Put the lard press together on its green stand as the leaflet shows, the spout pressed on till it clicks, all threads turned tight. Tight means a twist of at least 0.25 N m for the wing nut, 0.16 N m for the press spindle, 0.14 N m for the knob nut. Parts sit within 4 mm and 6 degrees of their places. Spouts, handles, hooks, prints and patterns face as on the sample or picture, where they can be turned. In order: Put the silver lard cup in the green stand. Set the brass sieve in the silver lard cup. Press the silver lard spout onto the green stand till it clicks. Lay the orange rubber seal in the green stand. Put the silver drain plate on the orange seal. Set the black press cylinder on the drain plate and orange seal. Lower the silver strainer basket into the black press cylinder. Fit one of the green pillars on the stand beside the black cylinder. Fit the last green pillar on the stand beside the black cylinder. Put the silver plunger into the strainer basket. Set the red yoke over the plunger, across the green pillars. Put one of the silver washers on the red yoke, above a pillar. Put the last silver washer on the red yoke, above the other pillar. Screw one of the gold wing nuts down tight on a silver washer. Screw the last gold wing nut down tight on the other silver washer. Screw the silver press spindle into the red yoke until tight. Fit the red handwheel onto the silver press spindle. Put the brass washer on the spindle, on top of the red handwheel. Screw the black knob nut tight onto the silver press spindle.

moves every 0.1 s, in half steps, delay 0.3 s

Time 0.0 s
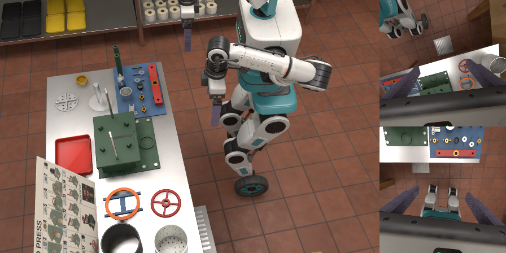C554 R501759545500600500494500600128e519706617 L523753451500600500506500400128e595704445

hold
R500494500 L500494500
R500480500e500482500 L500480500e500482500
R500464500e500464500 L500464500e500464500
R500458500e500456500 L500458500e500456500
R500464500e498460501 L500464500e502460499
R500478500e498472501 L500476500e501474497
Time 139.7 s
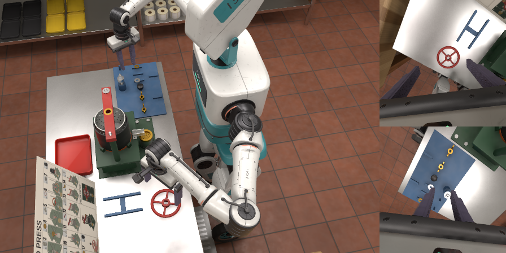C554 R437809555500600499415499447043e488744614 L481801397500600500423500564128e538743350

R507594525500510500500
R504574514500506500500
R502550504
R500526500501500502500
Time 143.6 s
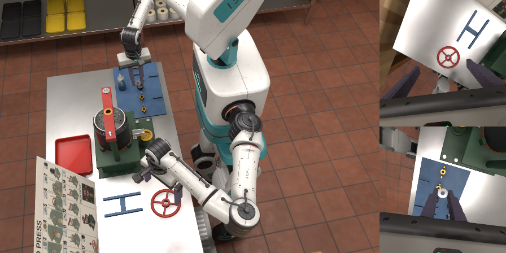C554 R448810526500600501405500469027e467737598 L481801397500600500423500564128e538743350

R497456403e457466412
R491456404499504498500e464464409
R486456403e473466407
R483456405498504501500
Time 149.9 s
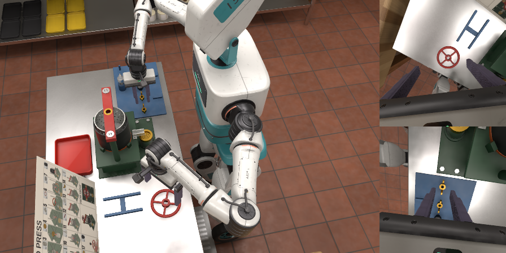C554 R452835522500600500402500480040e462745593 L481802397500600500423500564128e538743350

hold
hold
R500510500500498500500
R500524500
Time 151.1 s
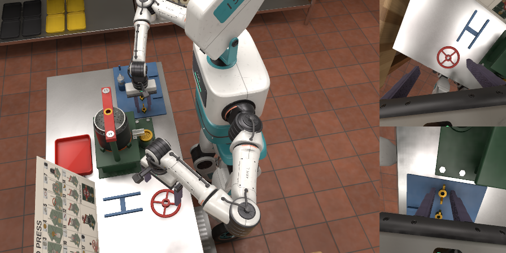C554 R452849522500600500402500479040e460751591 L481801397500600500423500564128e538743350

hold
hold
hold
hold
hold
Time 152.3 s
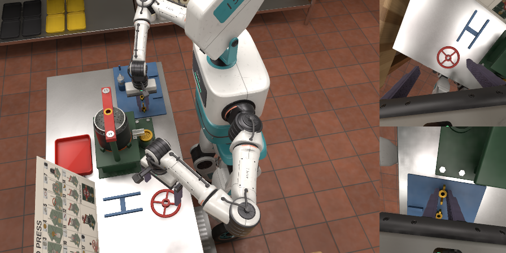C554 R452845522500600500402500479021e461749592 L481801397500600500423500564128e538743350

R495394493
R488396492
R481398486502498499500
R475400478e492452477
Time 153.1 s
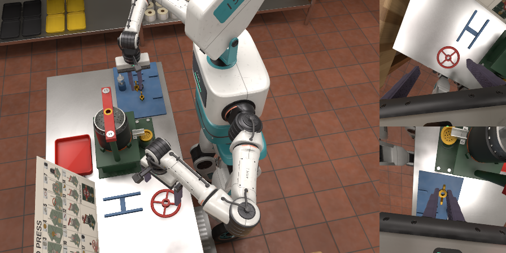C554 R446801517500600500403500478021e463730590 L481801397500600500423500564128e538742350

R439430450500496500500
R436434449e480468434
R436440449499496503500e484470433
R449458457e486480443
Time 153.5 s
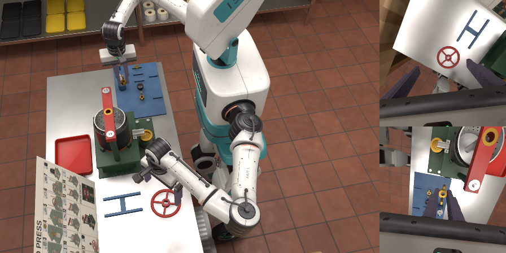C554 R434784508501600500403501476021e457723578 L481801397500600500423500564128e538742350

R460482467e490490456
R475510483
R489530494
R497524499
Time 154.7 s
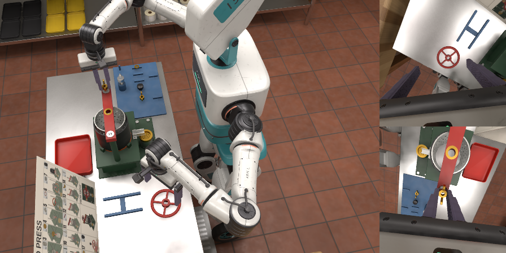C554 R421781497500600500404500472021e453722565 L481801397500600500423500564128e538743350

R500506500
hold
hold
R500506500500524500500
R500506500500552500500
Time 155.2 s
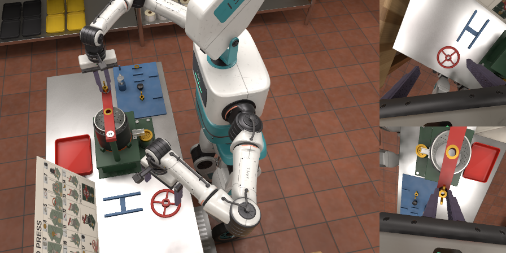C554 R421782497500600500404500472021e453722565 L481801397500600500423500564128e538743350

R500506500500578500500e504488498
R500506500500598500500
R500506500500606500500
R499506498500606500500e507482497
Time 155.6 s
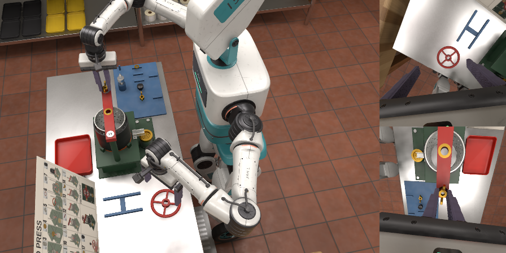C554 R421782497500600500400500506021e453721565 L481801397500600500423500564128e538742350

R499506498500606500500
R499506498500606500500
R499506498500606500500e507484497
R499506498500606500500
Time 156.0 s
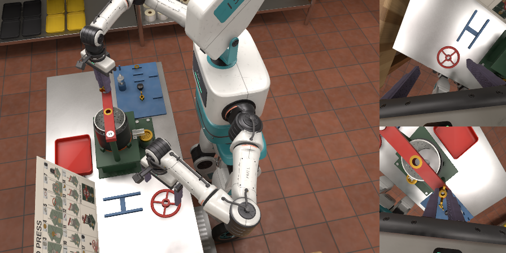C554 R422783497500600500434500575021e454718565 L481801397500600500423500564128e538743350

R499506498500608500500e507482497
R499506498500608500500
R499506498500606500500e508480494
R499506498500606500500
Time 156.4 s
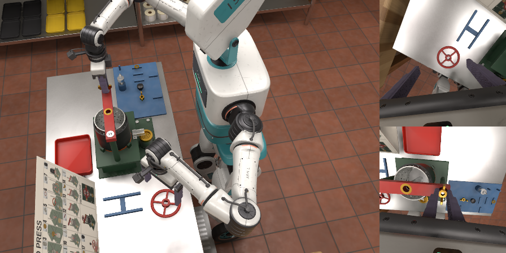C554 R422783497500600500508500600021e456714564 L481801397500600500423500564128e538743350

R499506498500606500500e511478491
R497504499500606500500
R497504499500608500500
R497504499500604500500e511478491
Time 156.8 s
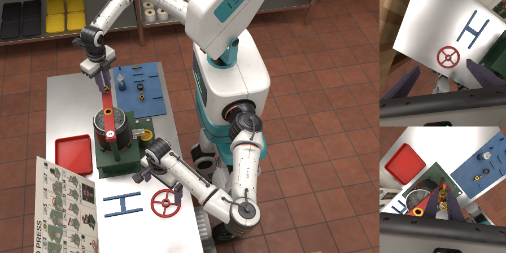C554 R422783497500600500576500565021e458709562 L481801397500600500423500564128e538742350

R497504499500588500500
R497504499500568500540
R497504499500540500540
R497504499500516500540
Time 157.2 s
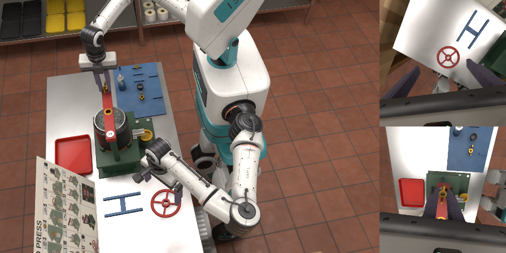C554 R421783497500600500600500496021e460705560 L481801397500600500423500564128e538742350

R499504498500504500540
R499504498500502500540
R500502500500500500519
hold
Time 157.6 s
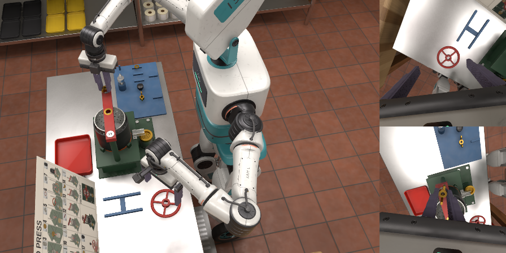C554 R421783497500600500598500478044e461704560 L481801397500600500423500564128e539742350

hold
hold
hold
hold
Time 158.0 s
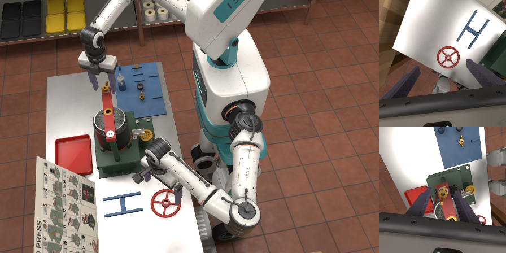C554 R421783497500600500598500478063e460704560 L481801397500600500423500564128e539742350

R500500500500476500500
R500500500500448500500e498508505
R500500500500422500500
R500498500500404500500
R500500500500398500500e489518509
R500500500500398500500
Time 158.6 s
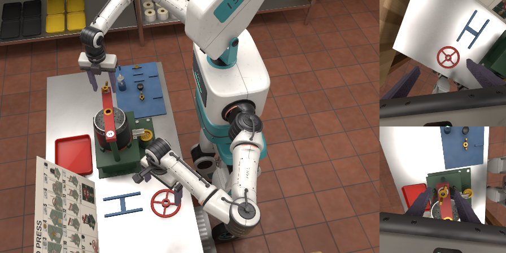C554 R421783497500600500600500505063e460706561 L481802397500600500423500564128e538743350

R500500500500396500500
R500500500500396500500e492520506
R500500500500396500500
R500500500500396500500
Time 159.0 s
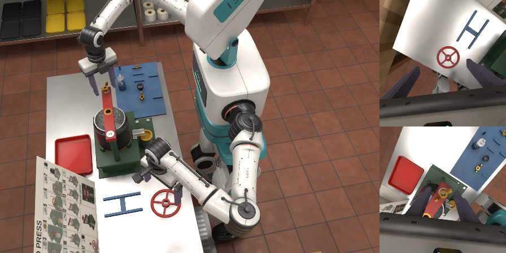C554 R421783497500600500569500573063e457711563 L481801397500600500423500564128e538742350

R500500500500396500500e493516503
R500502500500396500500
R500500500500396500500
R500500500500396500500e494514501
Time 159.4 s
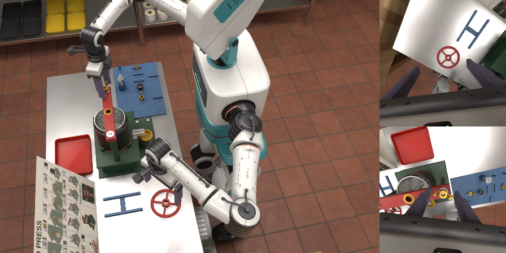C554 R421783497500600499497501600063e455715564 L481801397500600500423500564128e539743350

R498500501500396500500
R500500500500396500500
R500500500501396502500e494514501
R500500500501396502500
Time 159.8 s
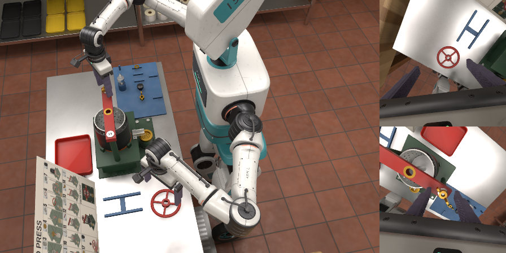C554 R421783497500600500427501568063e454719565 L481801397500600500423500564128e538743350

R500500500500396500500e496510500
R500500500500396500500
R500500500500396500500
R500500500500396500500e497508499
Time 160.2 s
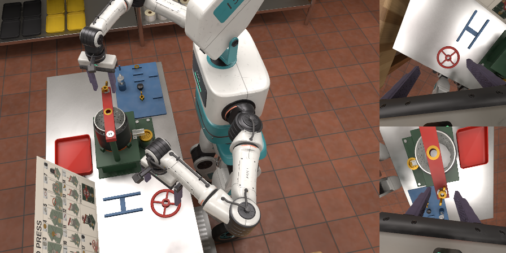C554 R421783497500600500400500496063e452722565 L481801397500600500423500564128e538742350

R500500500500396500500
R500498500500396500500
R500500500500396500500e496512502
R500500500500396500500
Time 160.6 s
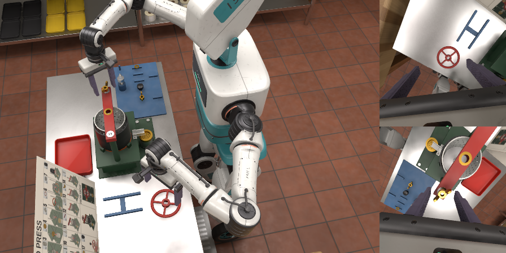C554 R421783497500600500432500426063e452725565 L481802397500600500423500564128e538743350

R502500499500396500500
R500502500500396500500e498510501
R500500500500396500500
R500498500500400500460
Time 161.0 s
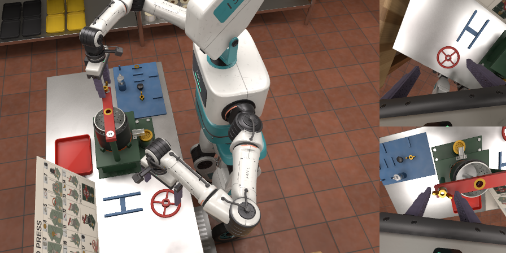C554 R421783497500600500504500400063e450728565 L481801397500600500423500564128e538742350

R500500500500414500460e498506501
R500502500500434500460
R500500500500464500460
R500500500500488500473
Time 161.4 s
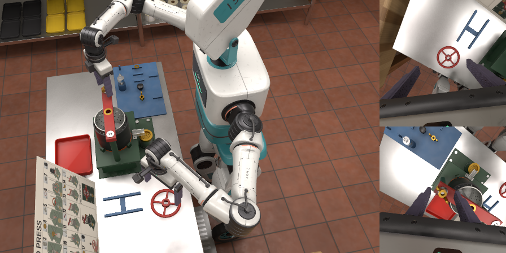C554 R421783497500600500572500431063e450730565 L481801397500600500423500564128e538743350

hold
hold
hold
hold
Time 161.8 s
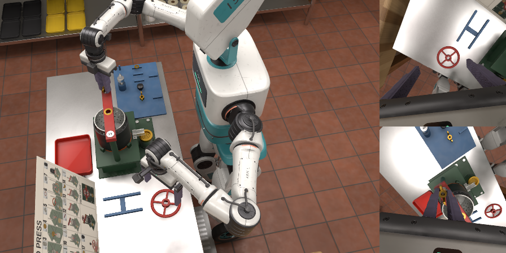C554 R421783497500600500586500449020e450730565 L481801397500600500423500564128e538743350

R500500500500526500500
R500500500500554500500
R500500500500578500500e503490503
R500500500500594500500
R500500500500602500500
R500500500500604500500e505486502
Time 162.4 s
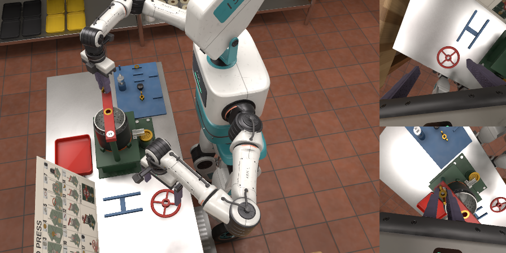C554 R421783497500600500569500428020e450729565 L481801397500600500423500564128e538742350

R502500499500604500500
R501500497500604500500
R501500497500604500500e504488500
R501500497500604500500
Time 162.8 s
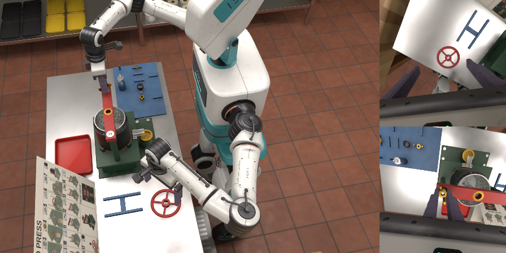C554 R421783497500600500500500400020e451727565 L481802397500600500423500564128e538743350

R501500497500604500500
R501500497500604500500e504484500
R500500496500604500500
R500500496500604500500
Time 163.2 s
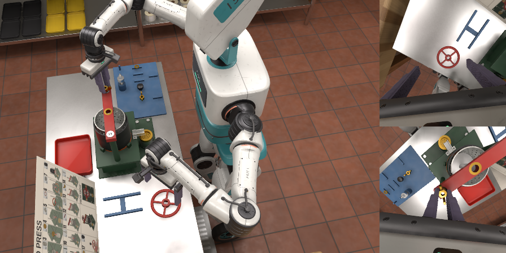C554 R421783497500600500429500429020e452725565 L481801397500600500423500564128e538743350

R500500496500604500500e505486498
R498500496500604500500
R498500496500604500500e507482495
R498500496500604500500
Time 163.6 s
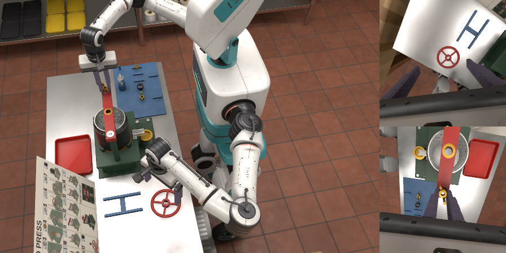C554 R421783497500600500400500500020e453721565 L481801397500600500423500564128e538742350

R498500496500604500500
R498500496500604500500e507482495
R497500497501604502500
R497500497501604502500
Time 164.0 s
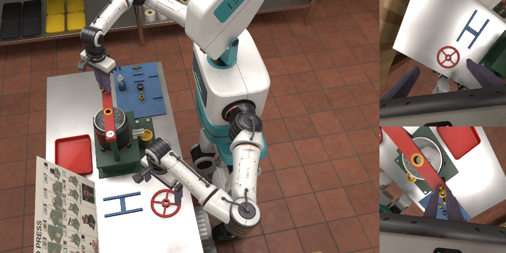C554 R422783497500600500430500571020e454718565 L481801397500600500423500564128e538743350

R497500497500604500500e508480494
R497500497500604500500
R497500499501604502500
R497500499501604502500e510478493
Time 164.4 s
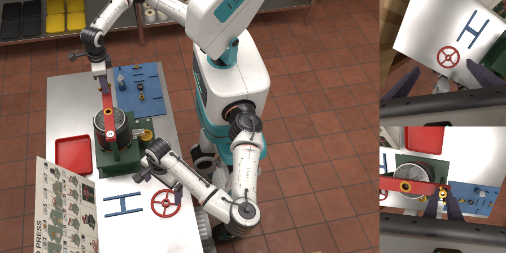C554 R422783497501600500500500600020e456714564 L481801397500600500423500564128e538743350

R497500499501604502500
R497500499501604502500
R497500499500604500500e511478491
R498500501500602500500
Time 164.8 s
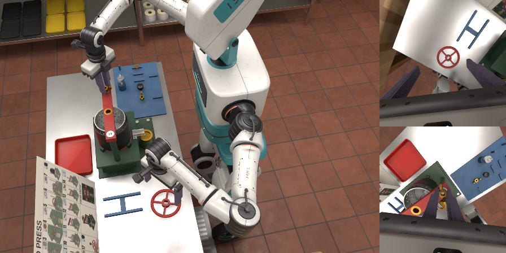C554 R422783497500600500571500570020e458710563 L481801397500600500423500564128e538743350

R498500501501586502500
R498500501500564500540
R498500501500538500540e508488492
R498500501501516502540
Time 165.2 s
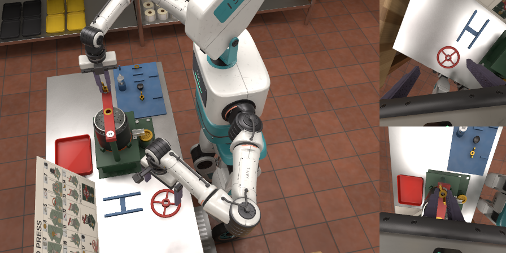C554 R421783497500600500600500502020e460706561 L481801397500600500423500564128e538743350

R500500500501504502540
R500500500500500500540
hold
hold
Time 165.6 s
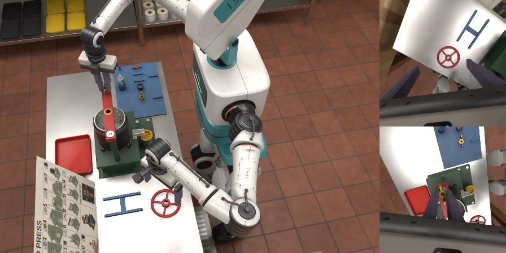C554 R421783497500600500597500478034e461704560 L481801397500600500423500564128e538743350

hold
hold
hold
R500500500500476500500
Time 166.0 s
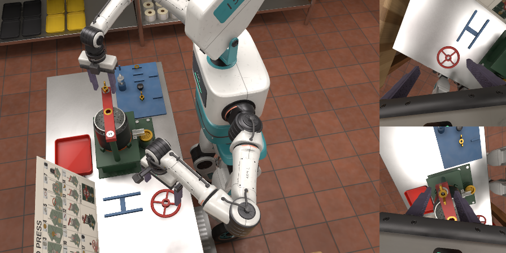C554 R421783497500600500598500478063e461704560 L481801397500600500423500564128e538743350

R500500500500448500500
R500500500500422500500
R500500500500404500500e490516507
R500500500500398500500
R500500500500396500500
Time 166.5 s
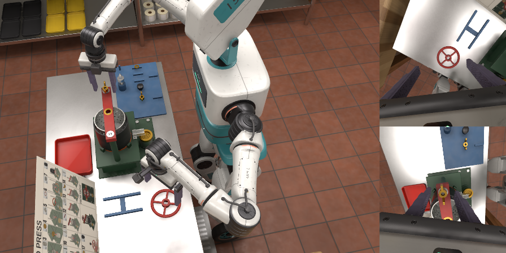C554 R421783497500600500600500504063e459707561 L481801397500600500423500564128e538743350

R500502500502396499500e489520505
R500500500500396500500
R500498500500396500500
R500500500500396500500e493518503
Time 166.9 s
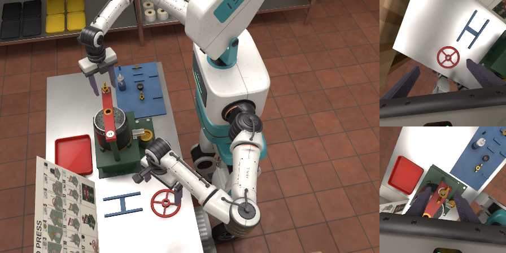C554 R421783497500600500568500573063e457711563 L481801397500600500423500564128e539742350

R500500500500396500500
R500500500500396500500
R500500500500396500500e494514501
R500502500500396500500
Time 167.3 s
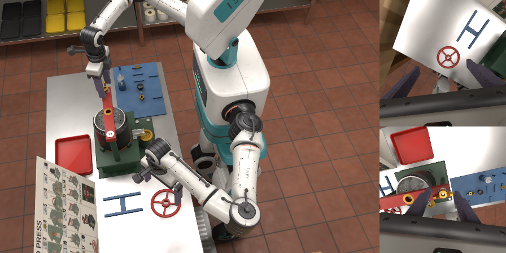C554 R421783497500600500497500600063e455716564 L481802397500600500423500564128e539743350

R500500500500396500500
R500500500500396500500e495512502
R498500501500396500500
R500500500500396500500
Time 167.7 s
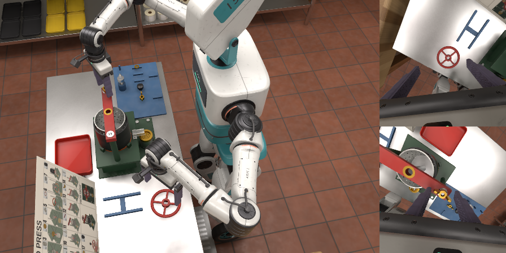C554 R421783497500600500427500568063e453720565 L481801397500600500423500564128e538743350

R500502500501396502500e496512502
R500500500500396500500
R500498500500396500500
R500500500500396500500e498508501
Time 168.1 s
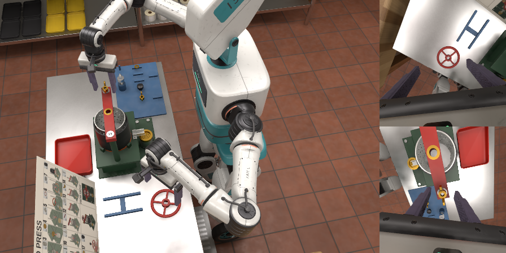C554 R421783497500600500400500496063e452723565 L481801397500600500423500564128e539742350

R500502500500396500500
R501500497500396500500
R500500500500396500500
R500500500500396500500e498508501
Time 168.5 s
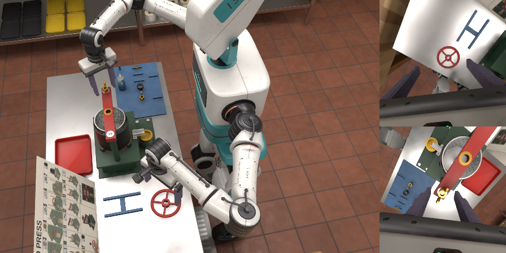C554 R421783497500600500432500426063e451725565 L481802397500600500423500564128e538743350

R500500500500396500500
R500500500500396500500
R500500500500396500500e496512502
R500500500500400500460
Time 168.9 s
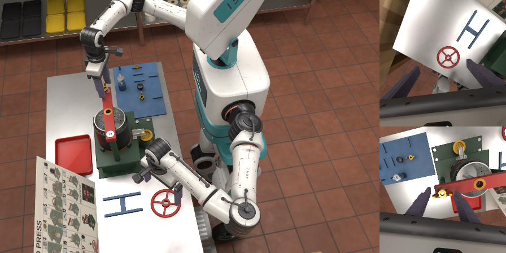C554 R421783497500600500504500400063e451728565 L481801397500600500423500564128e538743350

R500500500500414500460e500502500
R500502500500436500460
R500500500500464500460
R500500500499488498473
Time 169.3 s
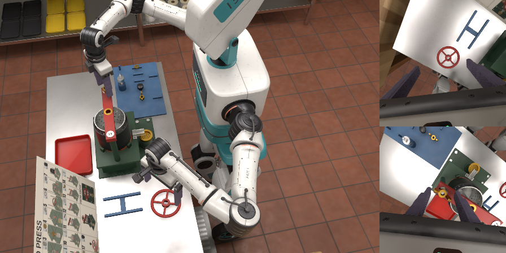C554 R421783497500600500572500430063e450730565 L481801397500600500423500564128e538743350

hold
hold
hold
hold
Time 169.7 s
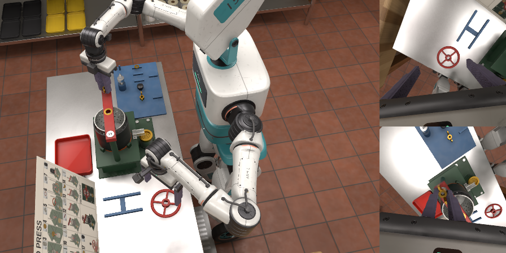C554 R421783497500600500586500449021e450730565 L481801397500600500423500564128e538743350

R500500500500526500500
R500500500500554500500
R500500500500578500500
R500500500500594500500e503488501
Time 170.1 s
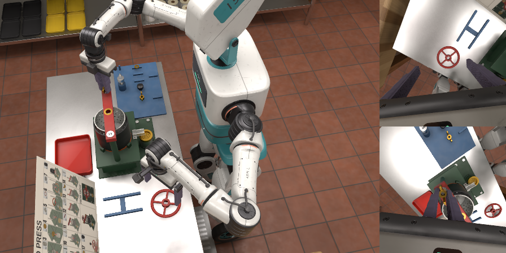C554 R421783497500600500582500442020e450730565 L481801397500600500423500564128e538743350

R500500500500602500500
R500500500500604500500e504484500
R502500499500604500500
R501500497500604500500
